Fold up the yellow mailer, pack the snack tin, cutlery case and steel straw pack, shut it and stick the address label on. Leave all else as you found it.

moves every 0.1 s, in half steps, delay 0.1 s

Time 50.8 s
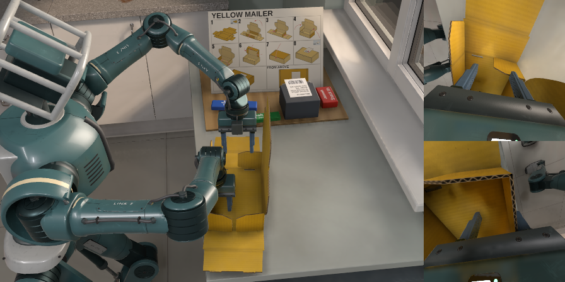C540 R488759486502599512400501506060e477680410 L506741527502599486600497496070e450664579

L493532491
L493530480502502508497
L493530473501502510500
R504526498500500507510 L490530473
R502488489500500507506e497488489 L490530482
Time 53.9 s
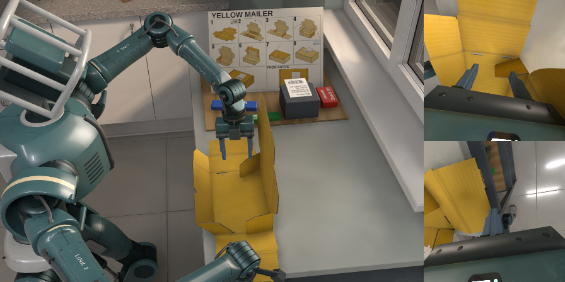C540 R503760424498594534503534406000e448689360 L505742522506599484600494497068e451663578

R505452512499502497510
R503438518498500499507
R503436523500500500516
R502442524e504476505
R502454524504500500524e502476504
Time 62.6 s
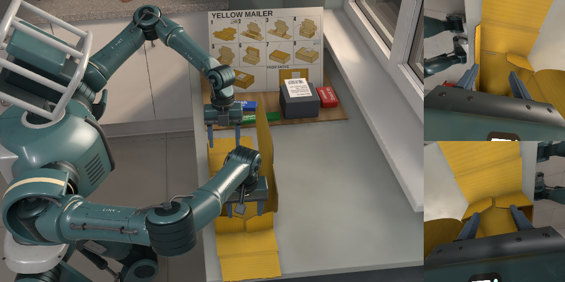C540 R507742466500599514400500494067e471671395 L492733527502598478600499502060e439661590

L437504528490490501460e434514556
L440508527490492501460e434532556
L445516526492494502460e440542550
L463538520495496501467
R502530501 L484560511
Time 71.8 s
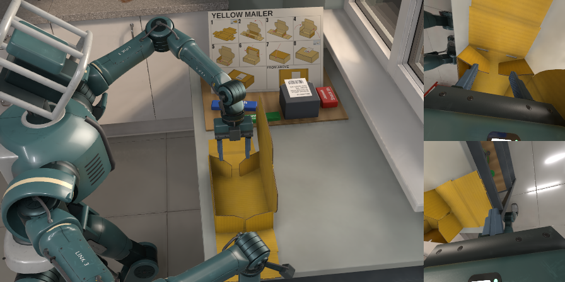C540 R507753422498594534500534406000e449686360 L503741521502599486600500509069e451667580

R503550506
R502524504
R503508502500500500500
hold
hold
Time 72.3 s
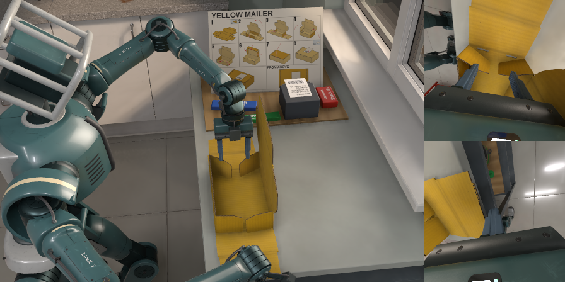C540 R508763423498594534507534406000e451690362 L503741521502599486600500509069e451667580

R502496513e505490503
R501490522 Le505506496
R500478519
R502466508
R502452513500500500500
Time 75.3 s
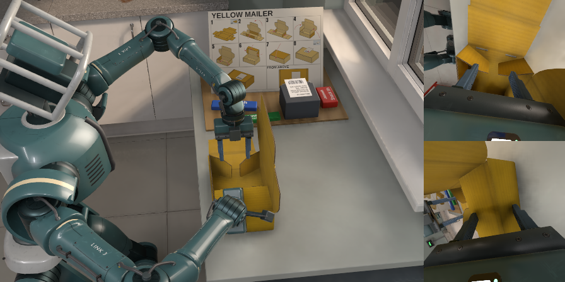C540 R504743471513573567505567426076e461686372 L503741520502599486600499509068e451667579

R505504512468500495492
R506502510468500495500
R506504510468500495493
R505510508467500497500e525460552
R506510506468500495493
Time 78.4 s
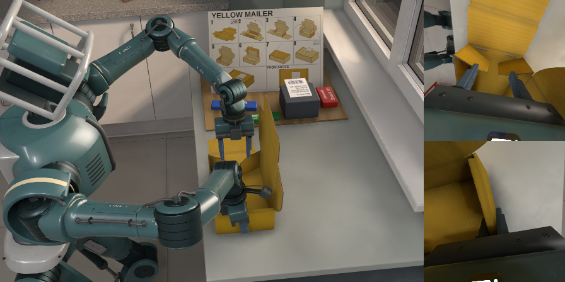C540 R507757466519598502508500400009e474673400 L504741521502599486600499509068e451667579

R501500503498500499504
R500498504
R500498504499500495500
R501496503501500482500
R501494503502500473500
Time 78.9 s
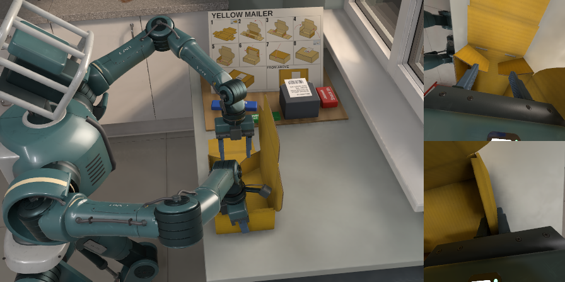C540 R507757466521598502508500400014e474673400 L504741521502599486600499509068e451667579

R501490503500500468500
R498490503502500469495
R498500503502500480500
R500512504
R501518503
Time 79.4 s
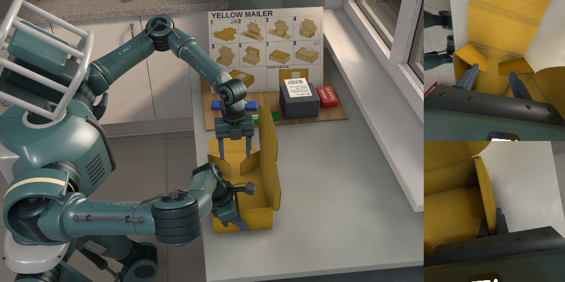C540 R507756466543590503507500400009e473670400 L504741521502599486600499509068e451667579

R501524503
hold
R499524502
hold
hold
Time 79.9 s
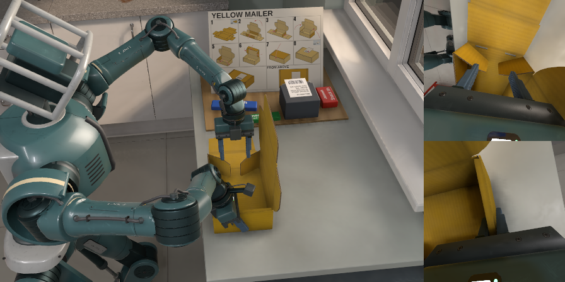C540 R507756466543590503507500400009e473671400 L504741521502599486600499509068e451667579

R499526502
R501530503
R501532503
R501534503
R499534502
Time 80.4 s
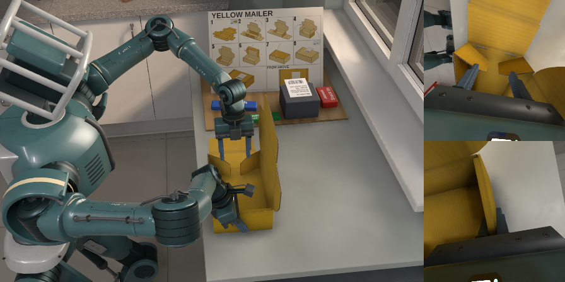C540 R507757467543590503507500400010e473671400 L504741521503599486600499509067e451667579

hold
hold
R501534503499498497500
hold
hold
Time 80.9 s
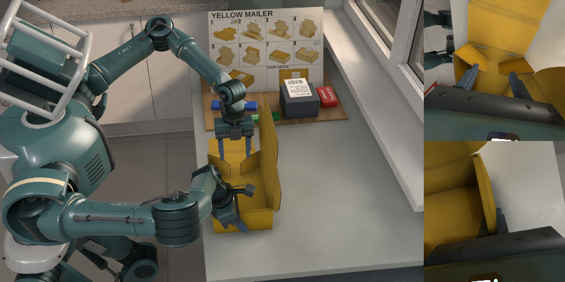C540 R507757467543590503507500400010e473671400 L504741521502599486600499509067e451667579

R501526503499498497497 L500460507498506499460
R502520501499498497497 L500420516498518496460
R502512501501500498497 L500426539494546490460
R503506499501500498497 L496464562493572484460
R504504486504500500497 L493502575493584480460e450526561
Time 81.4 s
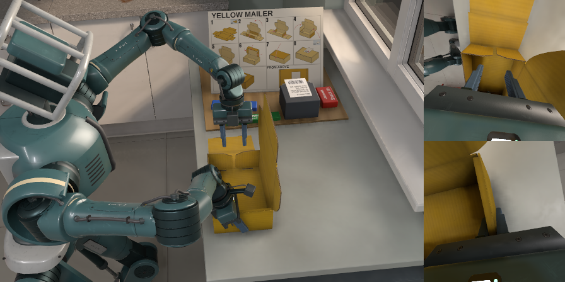C540 R507757467542590503507501400009e473671400 L503728527504598483599493486040e443665587

R504504470507500500497 L491522578493586477465e450534557
R503504460510502499500 L490530576493586477500e451542552
R502504462510500499497 L489532577492588479500e452544546
R503504476 L489534577492586479500e457540537
R502504489503500499497 L489536577492584479500e458536531
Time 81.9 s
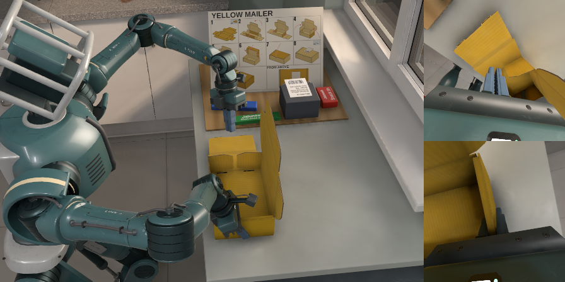C540 R507757460542590509507507400009e470672390 L501733545507596473564475427000e433674599

L488546575493576480500
L491558567496562484500
L495570536498536492500
L497576510499514497500
L499552497
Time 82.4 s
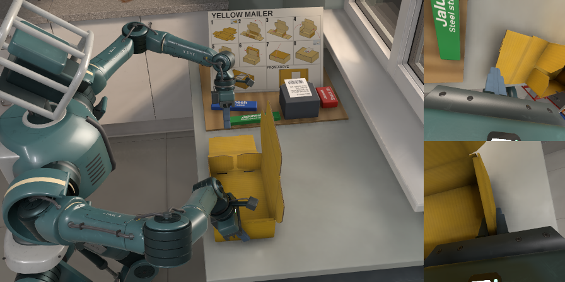C540 R508757459542590510507508401009e469672389 L498749562502593465508465407000e427684604

L499524497
hold
hold
hold
hold
hold
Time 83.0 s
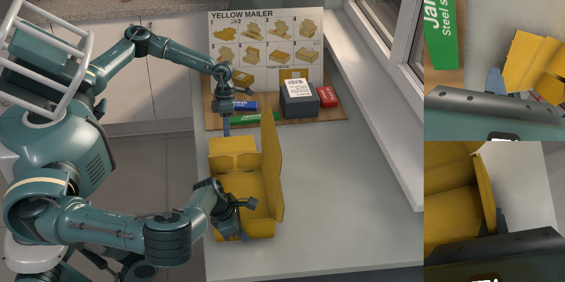C540 R508757459542590510507508401009e469672389 L498754562502594465508465407000e427685603

L498498499
hold
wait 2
L502514501501500498500
L504524500
L503520490
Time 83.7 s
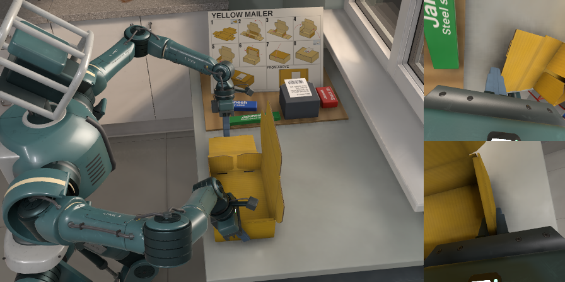C540 R508757459542590510507508401009e469672389 L498754562503594465507465407000e427685604

L502504480
L501486482
L503468488e501482498
L502454485502500501500
L503446479503500499513
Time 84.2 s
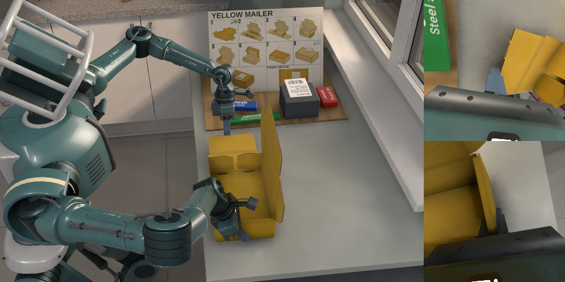C540 R508757459542590510506508401009e469672389 L498754559503594465507465406000e428685603

R501504498497500498500 L503446476
R502504501 L502448473497500501526
R502504501497498498500e504492516 L502458473493500500500
R501504503497498498500e505496515 L502466473488500500521
R501504503494498499500e505496515 L502474473485500498500
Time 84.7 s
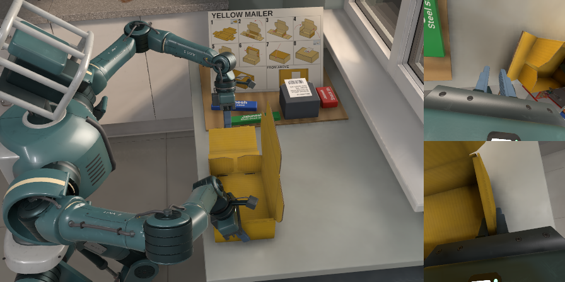C540 R508757459542591506506504400009e470670392 L499739553503593464507464407030e428680602

R501504503495500497500e505498512 L505478473482500499518
Re503502506 L504486470479500499500
L504490465478500498519
R502504501501498498500 L504498458473500498500
L503508451473500498514
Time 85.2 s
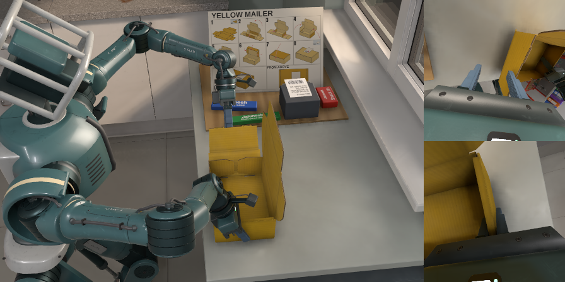C540 R508757459542591503506501400009e471670393 L500735545505585448506448415066e428682603

L504522442473498495500
L504530435476496493500
L506532431485492491500e505518499
L506528431494488487500e509506496
L506518431498488487500e513496489
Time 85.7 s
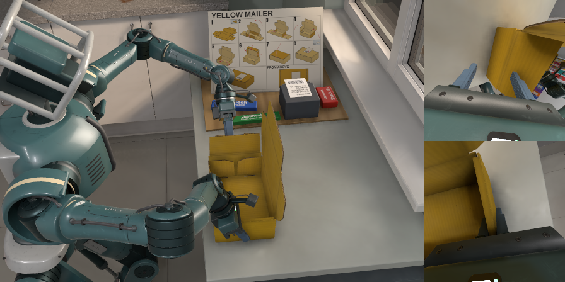C540 R508757459542591504507501400009e471670393 L501741529512573432506432427075e430687602

L505508433502490489500
R501504503 L505502440502492492500
L502502453501496494500
L504500474500498496500
L503502488
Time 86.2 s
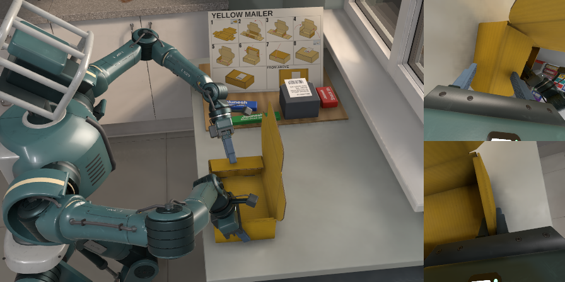C540 R508757458542591504507501400009e471670393 L502742515522571434506431428075e434686599

hold
hold
hold
L504504498515500502495
L506506494530500501500
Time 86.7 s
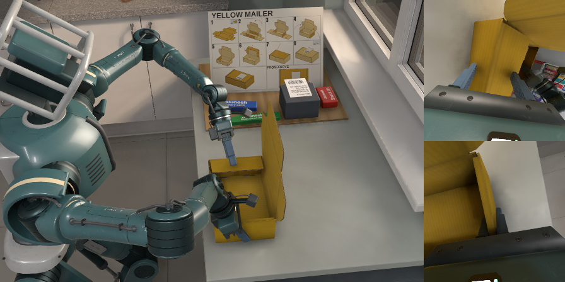C540 R508757458542591504507501400009e471670393 L502742514523571434505431428075e435686599

L506506494535498500493
L504506498535498500493
L503506499534500502493
L503508499534500502493e534454458
L502512501534500502493e534456455
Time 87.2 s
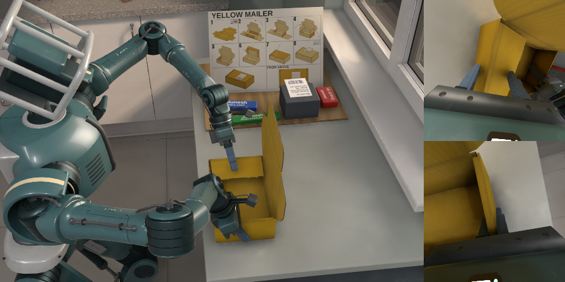C540 R508757458542591504506501400009e471670393 L503744513522589460507457410058e444674589

L503512502536500503493e535468453
L504518505535500504493e536480451
L508526507534500502493e535482449
L511534509532500500493e534488446
L511538509531500502493
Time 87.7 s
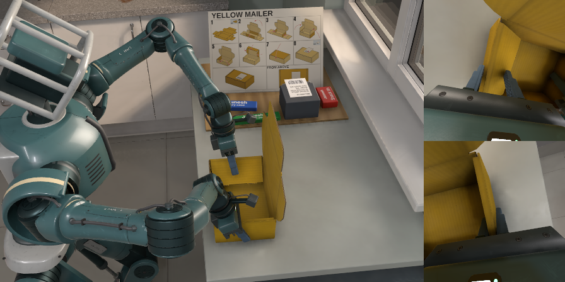C540 R508757458542591504506501400009e471670393 L503748515520597490507488401041e453667576

L507540509520500502493
L504540509506500501493
L501532510500500500493
L500518512500500500493
L497516517
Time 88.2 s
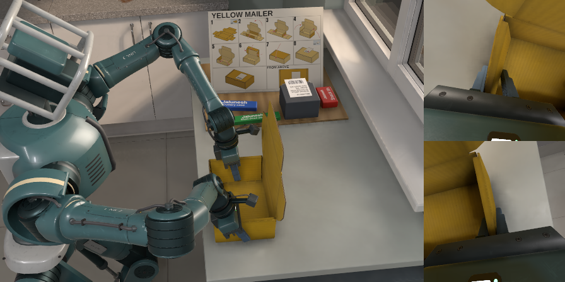C540 R508757459542591504506501400009e471670393 L505755516520598500507499400029e456669572

L498516520502500501493
L498516520
hold
L499516513507500500493
L500514512508500495500
